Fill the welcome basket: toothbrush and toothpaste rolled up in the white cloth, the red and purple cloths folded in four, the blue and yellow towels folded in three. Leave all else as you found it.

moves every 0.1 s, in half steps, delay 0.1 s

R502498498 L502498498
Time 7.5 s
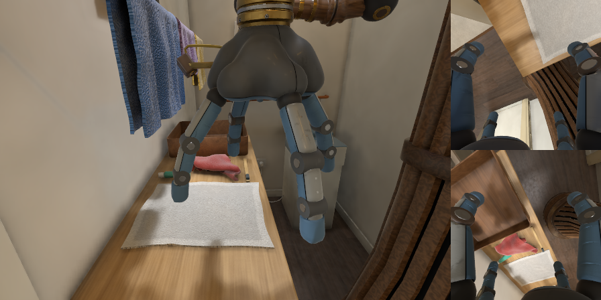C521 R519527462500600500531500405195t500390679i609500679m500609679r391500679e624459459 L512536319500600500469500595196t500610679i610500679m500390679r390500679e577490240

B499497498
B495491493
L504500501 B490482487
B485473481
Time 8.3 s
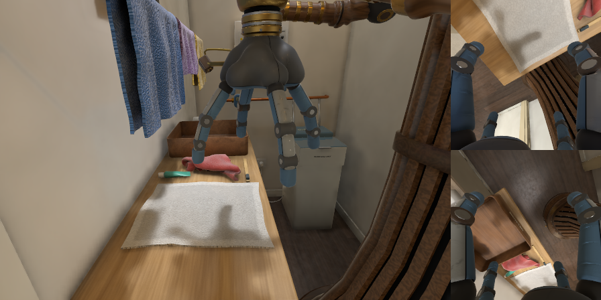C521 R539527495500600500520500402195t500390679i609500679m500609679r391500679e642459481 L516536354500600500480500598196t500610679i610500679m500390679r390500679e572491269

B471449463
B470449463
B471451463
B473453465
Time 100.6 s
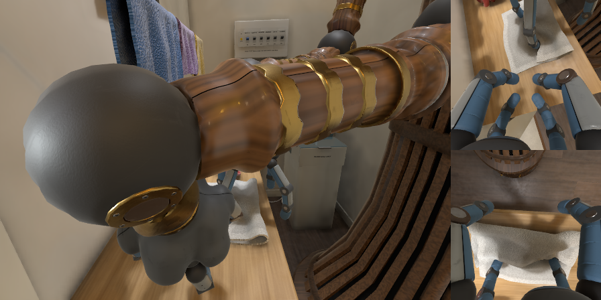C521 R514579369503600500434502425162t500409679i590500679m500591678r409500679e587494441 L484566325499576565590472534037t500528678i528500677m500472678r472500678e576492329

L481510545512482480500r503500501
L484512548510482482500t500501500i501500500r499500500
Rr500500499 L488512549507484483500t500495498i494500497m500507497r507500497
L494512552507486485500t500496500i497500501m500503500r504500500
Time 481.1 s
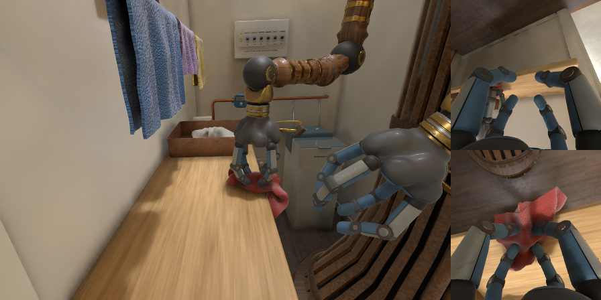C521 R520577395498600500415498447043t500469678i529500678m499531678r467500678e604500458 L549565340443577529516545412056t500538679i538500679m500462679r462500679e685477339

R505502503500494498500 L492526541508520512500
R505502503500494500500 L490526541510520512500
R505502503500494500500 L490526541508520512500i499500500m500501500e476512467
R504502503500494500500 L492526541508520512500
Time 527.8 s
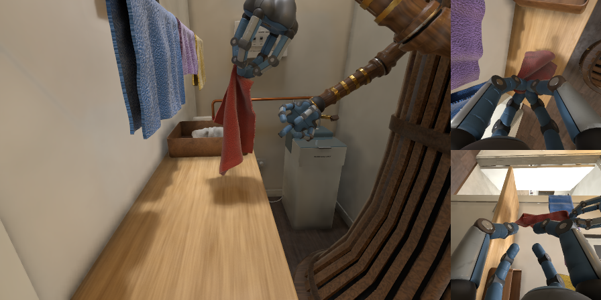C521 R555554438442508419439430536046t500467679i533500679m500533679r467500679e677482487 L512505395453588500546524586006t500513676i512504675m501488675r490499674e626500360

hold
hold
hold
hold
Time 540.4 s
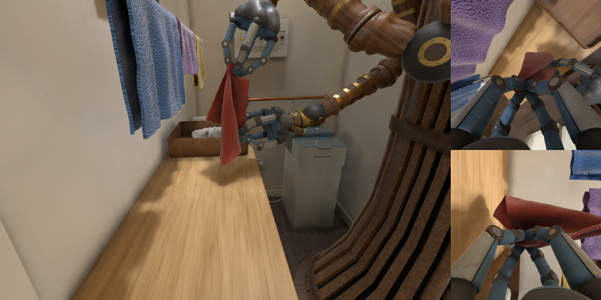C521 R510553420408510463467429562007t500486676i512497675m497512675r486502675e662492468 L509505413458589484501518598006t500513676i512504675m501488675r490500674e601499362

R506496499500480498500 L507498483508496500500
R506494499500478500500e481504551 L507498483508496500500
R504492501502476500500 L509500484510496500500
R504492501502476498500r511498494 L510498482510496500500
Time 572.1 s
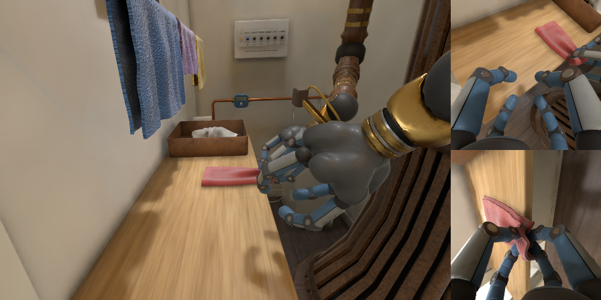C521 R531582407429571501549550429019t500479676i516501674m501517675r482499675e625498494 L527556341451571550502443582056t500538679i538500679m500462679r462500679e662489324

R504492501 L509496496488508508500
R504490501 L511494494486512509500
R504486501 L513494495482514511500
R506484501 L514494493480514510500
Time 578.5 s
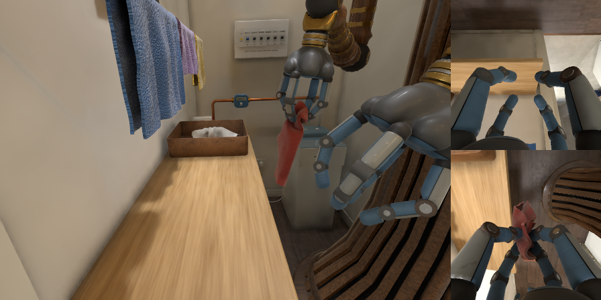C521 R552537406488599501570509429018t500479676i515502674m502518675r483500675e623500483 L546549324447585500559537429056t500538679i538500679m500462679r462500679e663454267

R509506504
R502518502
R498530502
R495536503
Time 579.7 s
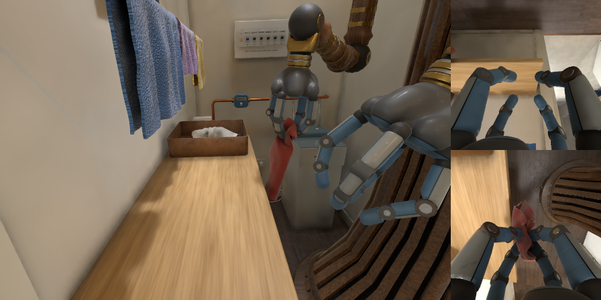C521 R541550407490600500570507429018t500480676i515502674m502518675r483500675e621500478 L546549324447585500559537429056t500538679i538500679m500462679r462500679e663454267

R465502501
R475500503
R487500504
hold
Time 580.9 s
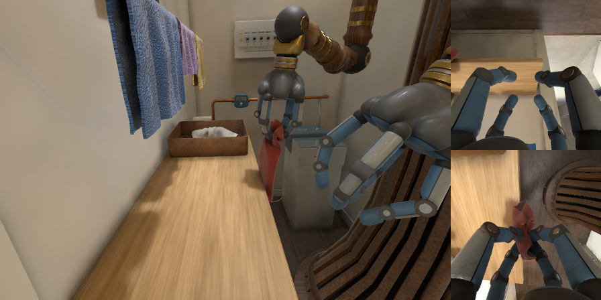C521 R535550407490599500570507429018t500480676i515502674m502518675r483500675e618501474 L546549324447585500559537429056t500538679i538500679m500462679r462500679e663454267

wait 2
R494500501
R485502501500500502500
R477504502
R469506502500500502500
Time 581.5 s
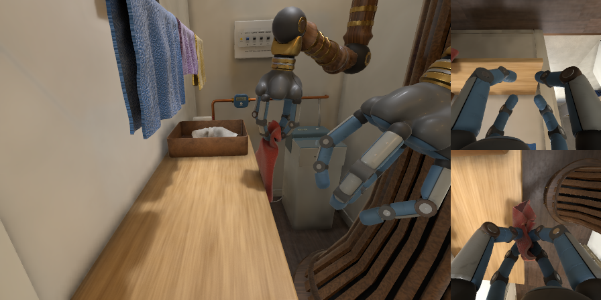C521 R532551407489599500570508429018t500480676i515502674m502517675r483500675e617501473 L546549324447585500559537429056t500538679i538500679m500462679r462500679e663454267

R465508503500500502500
R465510503501500504500
R463510501
R461508502499500504500
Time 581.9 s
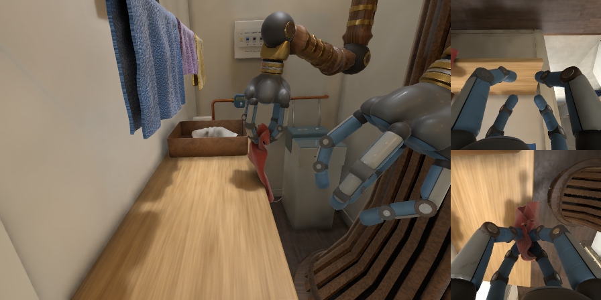C521 R523553407487599501570510429018t500480676i515501674m502517675r483500675e614501468 L546549324447585500559537429056t500538679i538500679m500462679r462500679e663454267

R461510502499500504500
R461514502499500504500
R459516502499500504500
R457516501
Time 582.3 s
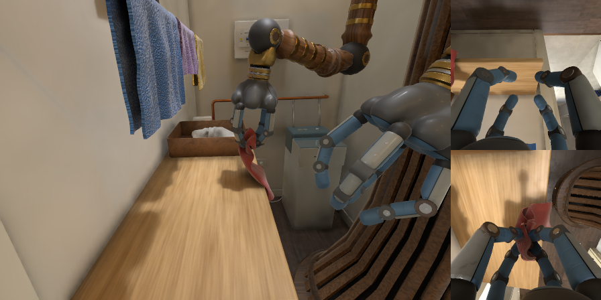C521 R512557407485599501569511429018t500479676i515501674m502517675r483500675e611501463 L546549324447585500559537429056t500538679i538500679m500462679r462500679e663454267

R458516504501500504500r509500495
R463514503501500506500
R467514501
R469512502499500506500
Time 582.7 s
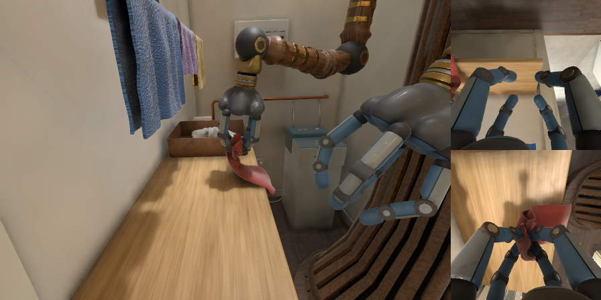C521 R503561407483599501569513429018t500479676i515501674m502517675r483500675e606500458 L546549324447585500559537429056t500538679i538500679m500462679r462500679e663454267

R473510503
R475510503499500504500
R479508502499502504500
R487506502
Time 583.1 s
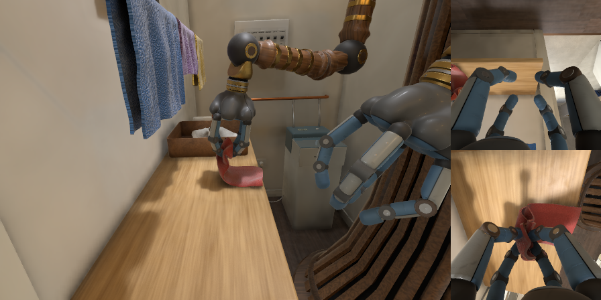C521 R498563407481598501568514428018t500479676i515501674m502517675r483500675e604500455 L546549324447585500559537429056t500538679i538500679m500462679r462500679e663454267

R496500501500500502500
R500498502
R502498502500500502500
hold
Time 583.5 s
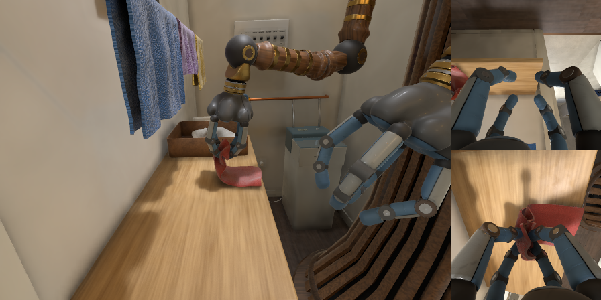C521 R497563407480598501568515428018t500479676i515501674m502517675r483500675e604500455 L546549324447585500559537429056t500538679i538500679m500462679r462500679e663454267

R504500501500500502500
R508502502499500504500
R516502503500500508500
R522506502501500515500
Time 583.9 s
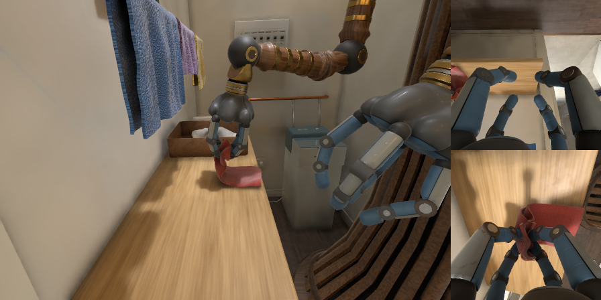C521 R498564407477597501568517428018t500479676i515501674m502517675r483500675e606500457 L546549324447585500559537429056t500538679i538500679m500462679r462500679e663454267

R526508501501500516500
R528510502498500518500
R526510503498500518500
R524510503500498518500
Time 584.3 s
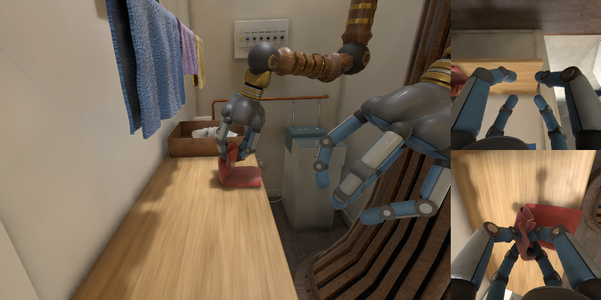C521 R504566407462593501564527429018t500479676i515501674m502517674r483499675e614501467 L546549324447585500559537429056t500538679i538500679m500462679r462500679e663454267

R524512501500498520500t500508496e525500550
R522514502500500522500
R520512502500500522500
R520512502500500522500
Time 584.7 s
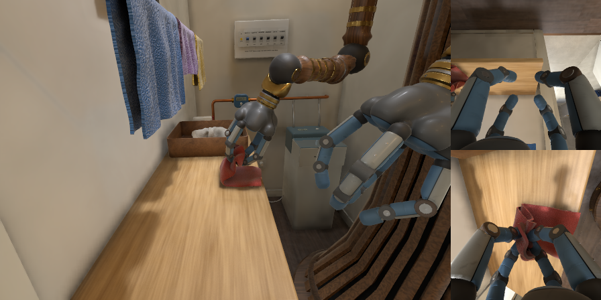C521 R507569407449586502560537429018t500479677i515501673m502517674r483499675e619501477 L546549324447585500559537429056t500538679i538500679m500462679r462500679e663454267

R520514502498500522500
R520514502500500522500
R518514502500500522500
R516514501500500522500
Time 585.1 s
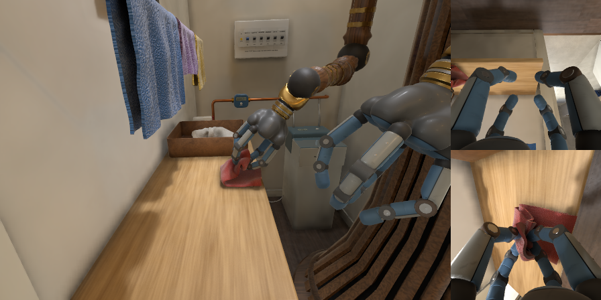C521 R511571407436577501553546429018t500479677i515501673m502516674r483499675e623500484 L546549324447585500559537429056t500538679i538500679m500462679r462500679e663454267

R516516503500500520500r510501495
R512512502498500518500
R510510500500498512500
R506504501501498506500i493499497
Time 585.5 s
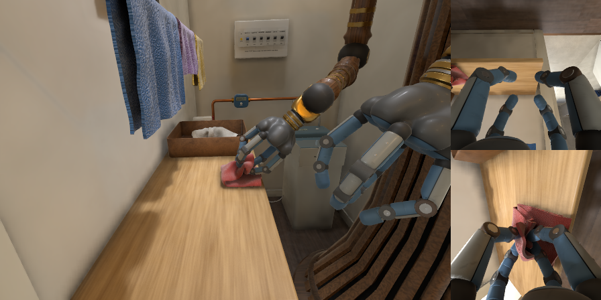C521 R513574407427568501547552429018t500479677i514501673m502516674r483499675e625499487 L546549324447585500559537429056t500538679i538500679m500462679r462500679e663454267

hold
R502500502
hold
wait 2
R497498504
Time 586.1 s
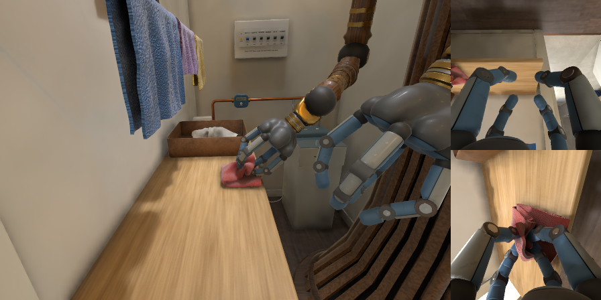C521 R513574407426567501547553429018t500479677i514501673m502516674r483499675e625499487 L546549324447585500559537429056t500538679i538500679m500462679r462500679e663454267

R491498502
R489498502
R489496502
R493496503
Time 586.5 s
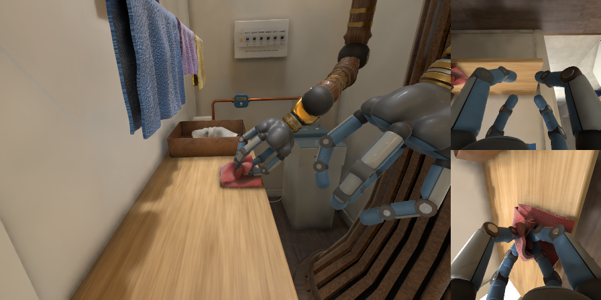C521 R510574407426567501547553429018t500479677i514501673m502516674r483499675e624499486 L546549324447585500559537429056t500538679i538500679m500462679r462500679e663454267

R496496501
R498496502500502502500
R500496502
R500496502500500502500
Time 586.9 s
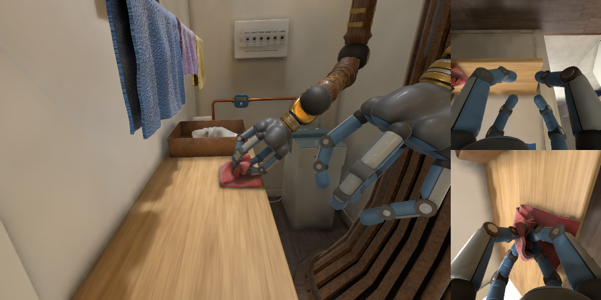C521 R510574407426567502546553429018t500479677i514501673m502516674r483499675e624499485 L546549324447585500559537429056t500538679i538500679m500462679r462500679e663454267

R498496502
R500496502500500502500t500506498i497499500m498496499r506501497
R500494502t500499500i506499503m498505502r497501501
R500494502500500502500t500494501i512499505m499510504r491501503
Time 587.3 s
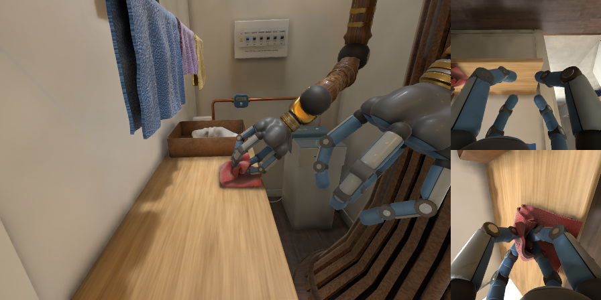C521 R509573407425566501546553429020t500478678i515501674m501517675r481499676e624499486 L546549324447585500559537429056t500538679i538500679m500462679r462500679e663454267

Rt500495501i512499505m499510504r491501503
R502496500500500502500t500492501i514499503m499512503r489500502
R500496500t500496501i506500502m499506502r495500501
R500496502500500502500t500495500i506500500m500506500r494500500
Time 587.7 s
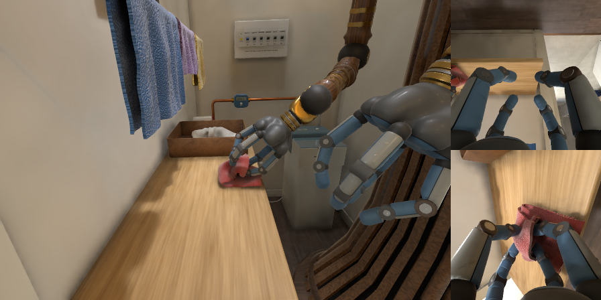C521 R509572407424565501545554429042t500469679i530500679m500531679r470500679e624499486 L546549324447585500559537429056t500538679i538500679m500462679r462500679e663454267

Rt500498500i502500500m500502500r498500500
R502498502500500502500t500495500i505500500m500505500r495500500
Rt500498500i502500500m500502500r498500500
R508498502t500496500i504500500m500504500r496500500
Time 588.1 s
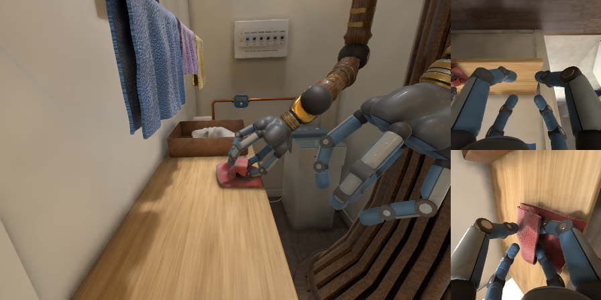C521 R509572407424565501545554429049t500465679i534500679m500534679r466500679e624499486 L546549324447585500559537429056t500538679i538500679m500462679r462500679e663454267

R512496500t500498500m500502500
R520496502t500497500i503500500m500503500r497500500
R528498504i502500500r498500500
R532500502t500498500i502500500m500503500r498500500
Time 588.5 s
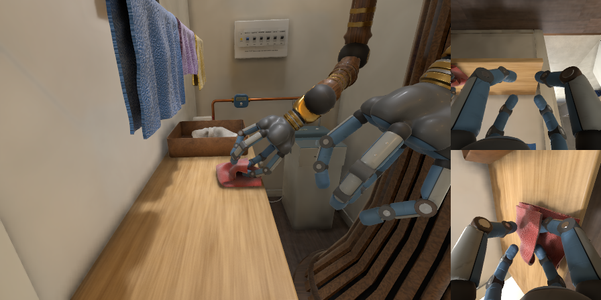C521 R513571407424564501545554429055t500462679i537500679m500537679r463500679e625499488 L546549324447585500559537429056t500538679i538500679m500462679r462500679e663454267

R535498501t500498500i503500500r497500500
R539498500m500502500
R538500502t500498500i502500500m500502500r498500500
R536500501e500496518
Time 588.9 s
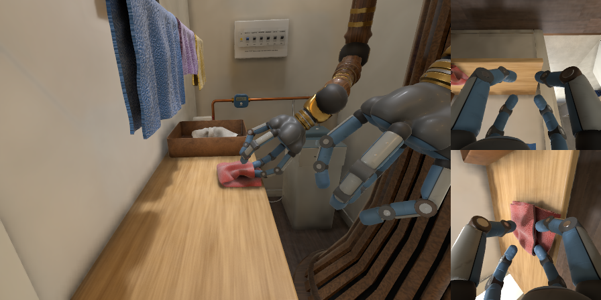C521 R521571407424564501545554429060t500460679i540500679m500540679r460500679e628498491 L546549324447585500559537429056t500538679i538500679m500462679r462500679e663454267

R534498503t500498500i502500500m500502500r498500500
R534498503500500498500t500498500i503500500m500503500r497500500
R532498502501500494500t500498500
R528496502500500492500t500497500i503500500m500503500r497500500
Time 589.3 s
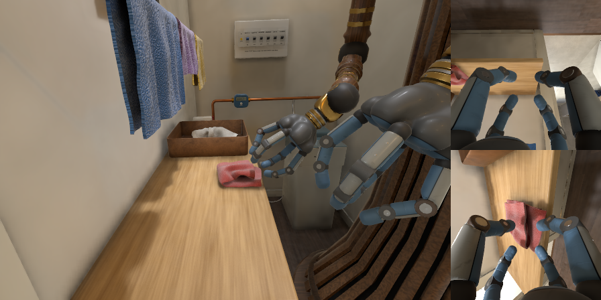C521 R529571407425567501546553429065t500458679i543500679m500543679r457500679e628497495 L546549324447585500559537429056t500538679i538500679m500462679r462500679e663454267

R522496500499500494500
R514498501m500502500r498500500
R506500501500500498500
hold
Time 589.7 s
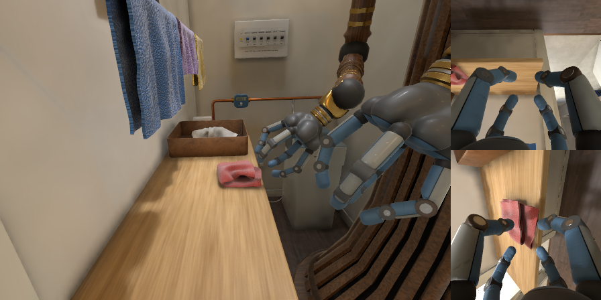C521 R531571407427568501548552429069t500456679i544500679m500545679r455500679e629497496 L546549324447585500559537429056t500538679i538500679m500462679r462500679e663454267

hold
hold
hold
R491488502499500496500t500501500i499500500m500499500r501500500
R481478504500500492500t500502500i498500500m500497500r503500500
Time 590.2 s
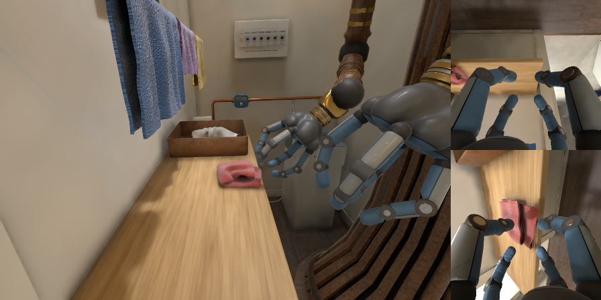C521 R530570407428569501548551429069t500456679i544500679m500545679r455500679e629497495 L546549324447585500559537429056t500538679i538500679m500462679r462500679e663454267

R473474505500500488500t500504499i494500498m500494498r506500498
R467472503499500485500t500502500i497500500m500497500r503500500
R463476503499500485500t500502499i496500499m500496499r504500499
R463482503499500485500t500505499i492500498m500493498r507500498
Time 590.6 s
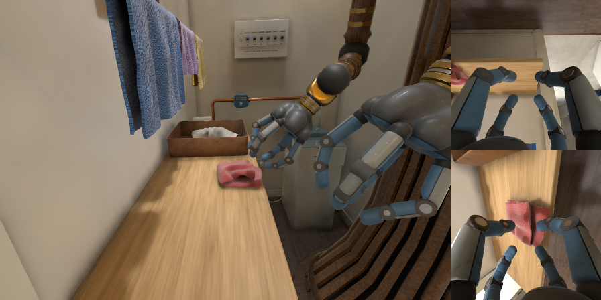C521 R523565407435576501553546429062t500459678i540500679m500540678r460500678e627498492 L546549324447585500559537429056t500538679i538500679m500462679r462500679e663454267

R461490502501500486500t500501500i499500500m500499500r501500500
R457496501501500486500t500503500i495500499m500496499r504500499
R456500503501502486500t500499501i502500501m500502501r498500501
R454502503498500487500t500500501i502500501
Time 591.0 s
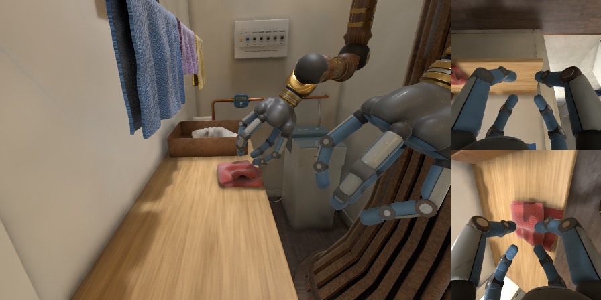C521 R514564408445583501558540429055t500462678i535500678m500536678r464500678e623500484 L546549324447585500559537429056t500538679i538500679m500462679r462500679e663454267

R455502501498500487500m500502501r498500501
R454504503500500488500m500502501r498500501
R459504502500500490500t500503499i495500499m500496499r504500499
R463506503500500490500t500501499i500500501m500499500r501500500
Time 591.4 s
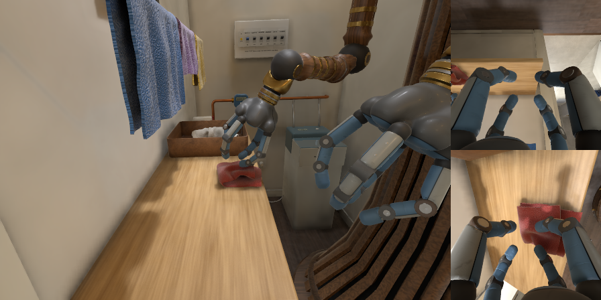C521 R504565408453588501562534429056t500462679i537500678m500538678r462500678e618501474 L546549324447585500559537429056t500538679i538500679m500462679r462500679e663454267

R467512503500500490500t500501500i501500500
R469518502500502492500t500499501
R475522501501502494500i501500500r499500501
R483524503501500496500
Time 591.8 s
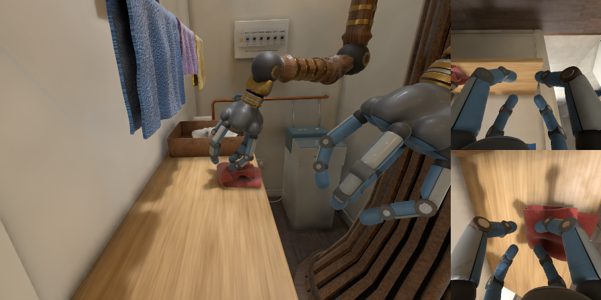C521 R497570408459591501563530429055t500462679i538500679m500537678r463500679e612501465 L546549324447585500559537429056t500538679i538500679m500462679r462500679e663454267

R493522503
R500518502
R504514503
R504510503
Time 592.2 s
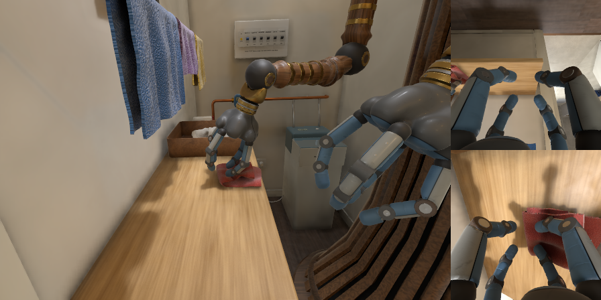C521 R496574408460591501564529429055t500462679i538500679m500537678r462500679e611501464 L546549324447585500559537429056t500538679i538500679m500462679r462500679e663454267

R506506501m500501501
R512502502m500502501
R518502502
R526502503i502501501
